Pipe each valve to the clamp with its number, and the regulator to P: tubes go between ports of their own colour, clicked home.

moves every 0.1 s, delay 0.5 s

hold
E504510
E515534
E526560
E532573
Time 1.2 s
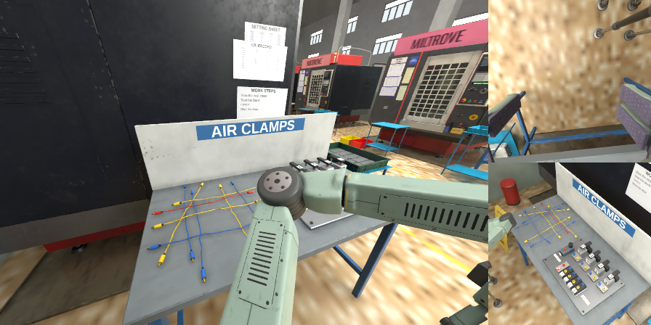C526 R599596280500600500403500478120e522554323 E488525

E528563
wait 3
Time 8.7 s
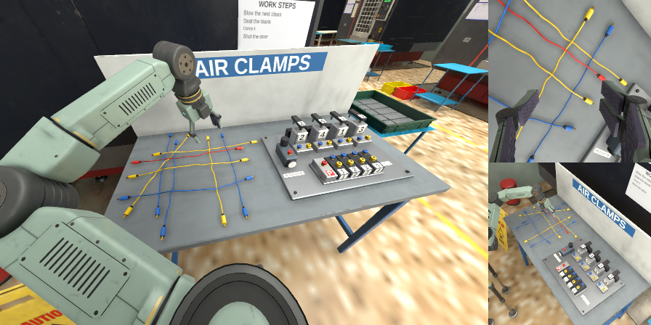C545 R470582372512595528559470575078e421551278 E496544

R519527502492482491500
R510522501495488494500
R504513500498494497500
hold
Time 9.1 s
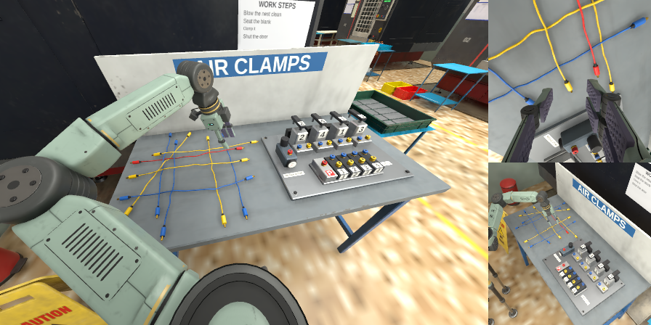C545 R486591374525594522509475596045e424553285 E496544

hold
hold
hold
R507505503504501494479
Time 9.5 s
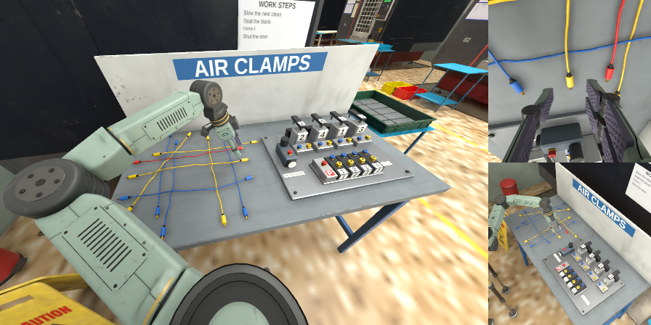C545 R494602375531593519483486598045e424558289 E496544

R513511506508501488500
R514518506511499484500
R512521505511496484500
R510521503508497489500
R508519503504499495500
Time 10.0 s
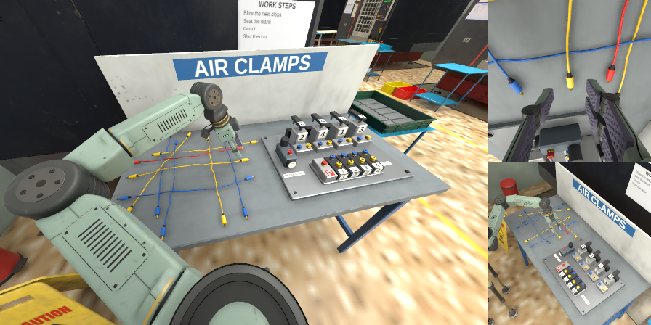C545 R494602375532593520483485597045e424558289 E496544

R505516502
R502512501
R501506501
hold
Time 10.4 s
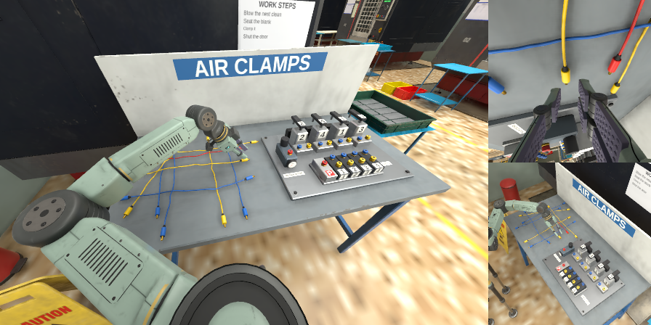C545 R500610377550580534476475594024e419573283 E496544

hold
hold
hold
hold
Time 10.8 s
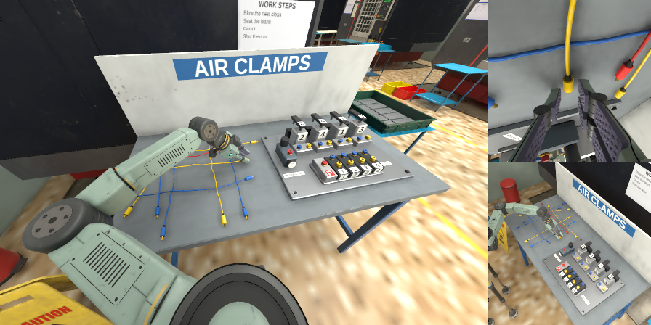C545 R501616378552578535475474593024e418578282 E496544

R500501500500499500500
R500503500
R500503500
R500503500499500500500
R500503500
R500500500500500500500
hold
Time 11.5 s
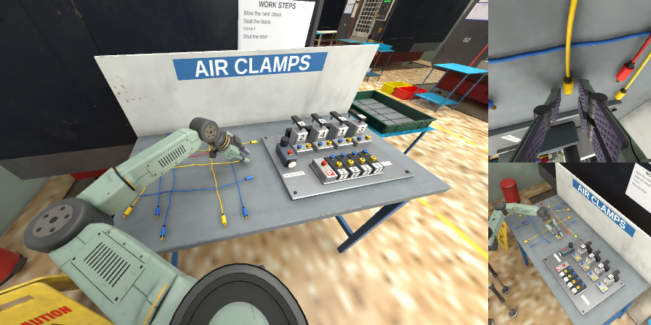C545 R501617378551578536474474593024e418578283 E496544

hold
hold
hold
hold
R498500498
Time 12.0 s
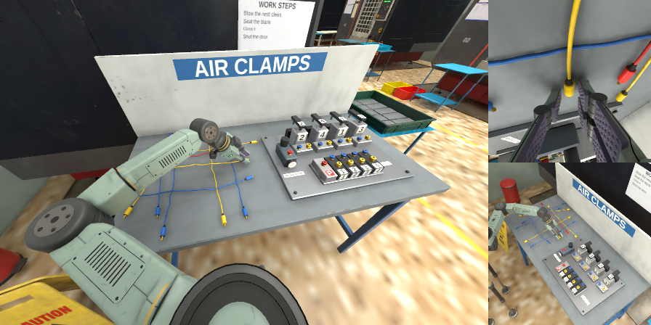C545 R501617378551578536474475593024e418579283 E496544

R497501497500500501476
R497501498
R499501500500501500500
hold
R500500500500500500500
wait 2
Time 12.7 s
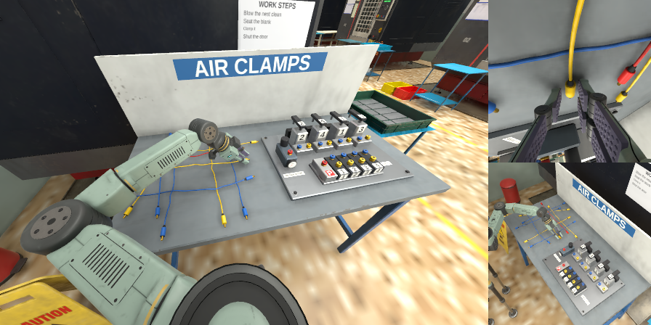C545 R501617377551579536474474593020e418579282 E496544

R501495500
R501489500
R500483500
R500481500
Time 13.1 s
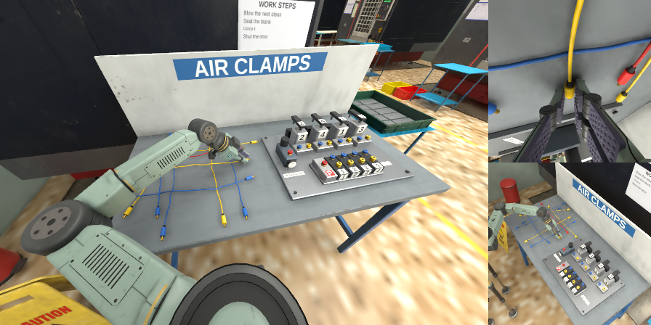C545 R500617377551578536475474593013e418579282 E496544

R500487500
R500495500
hold
hold
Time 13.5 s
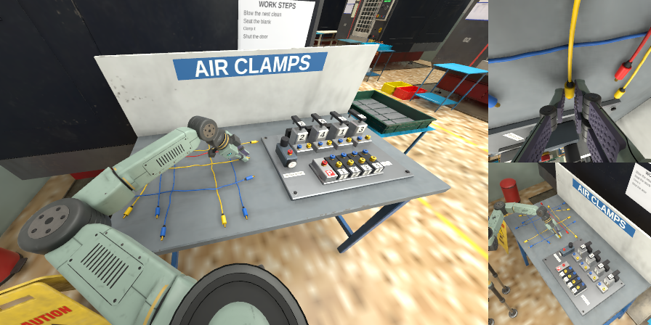C545 R500614377551578536475474593012e418577282 E496544

R510487495500503502500
R521474489500506505500
R535465481500512509500
R544463476499518511500
R546459471499523513500
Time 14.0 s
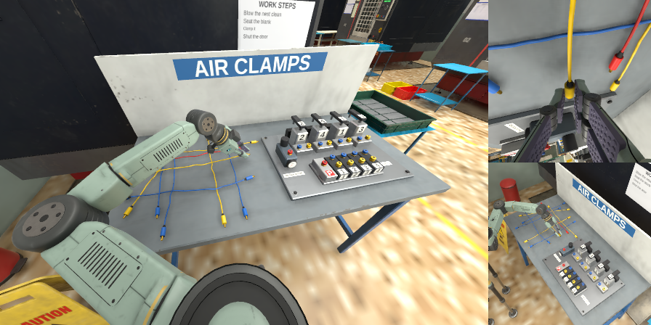C545 R500610377551578535475474593012e418575282 E496544

R542456468500527514500
R536452464501531514500e531467526
R531450463503534514500e531471523
R525451464505535513500
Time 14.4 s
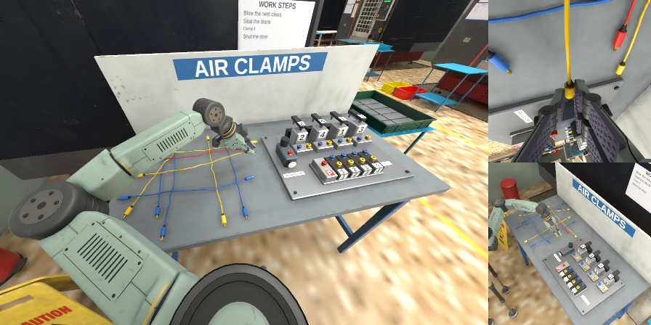C545 R509601373548582531485473595012e421566286 E496544

R522450462506537512500
R520451463508537510500
R521452464510537508500
R530455468512537506500
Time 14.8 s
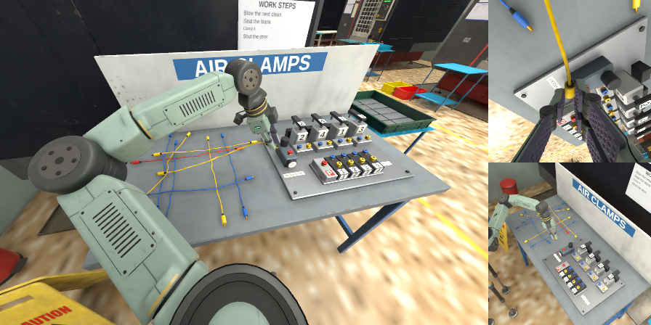C545 R527582360539591514528474592012e433550298 E496544

R541462475514536505500
R555477488516534503500e545488522
R564493502518531500500e550505532
R564510516520524498500e544514530
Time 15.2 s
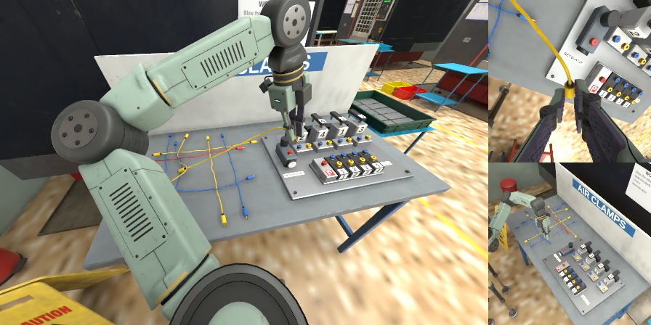C545 R537561344527596506574475562012e445538304 E496544

R561520525521517498500e539518526
R559526528523509498500e538518522
R558530529524501499500e543518520
R556534529525491501500e554518518
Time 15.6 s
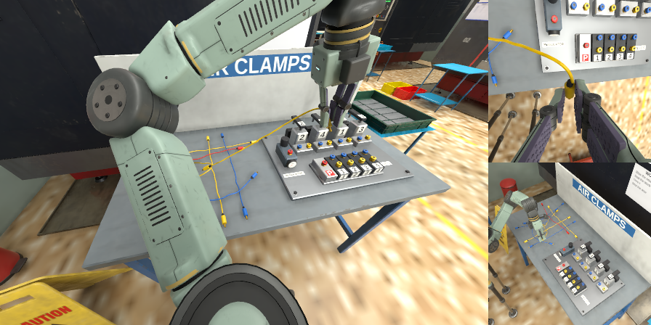C545 R554545334523596512596475510012e462530311 E496544

R554534527525483504500e565507509
R553538525525475506500e579496497
R548537523523471507500e587495487
R537533518519474506500e579505484
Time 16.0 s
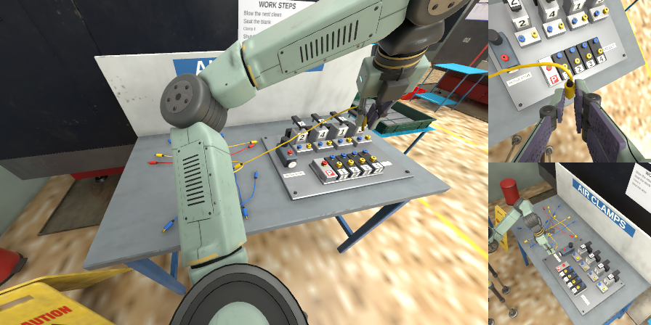C545 R580552342529590533595478477012e480536322 E496544

R526529514515479505500
R515525509509487503500
R507521505
R501514503
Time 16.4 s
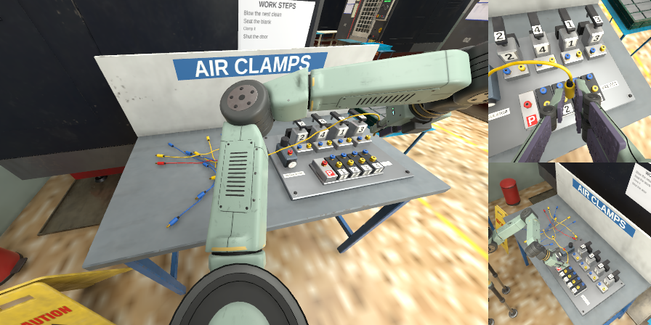C545 R603566353512574566599491492012e508539326 E496544

hold
hold
R500501501
hold
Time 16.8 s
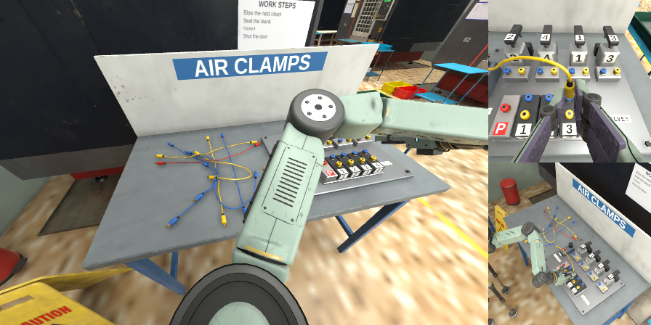C545 R615578359484559579598498521012e535542320 E496544

hold
R499508500499500501500
R499517500498500503500
R500523499
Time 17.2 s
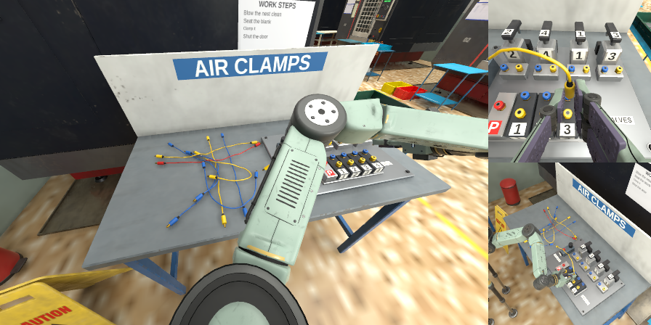C545 R616581360484558580598497522012e536544321 E496544

R501523497
R500523497
R500522499
R499518502
